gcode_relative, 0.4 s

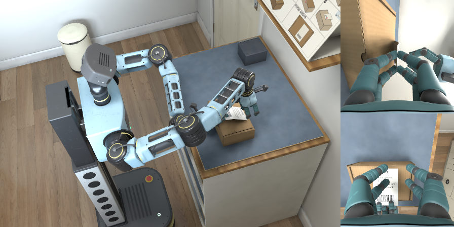R 638 -117 152, 17 -1 -99, -3 -100 0, 36, tips 18 -26 131, 19 26 131, -19 26 131, -19 -26 131. L 535 -78 128, 95 12 -29, 29 3 96, 0, tips 18 6 130, 19 -5 130, -19 -5 130, -19 5 130. Base. Camera 154 -1005 1422, 10 61 -78, 96 -28 -10

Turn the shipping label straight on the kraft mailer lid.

T1 G91 G1 X-2.6 Y15.4 Z-39.1 A0.0 B0.0 C0.0 S35.2
T2 G91 G1 X0.5 Y-0.2 Z-0.9 A0.0 B0.0 C0.0 S0.4
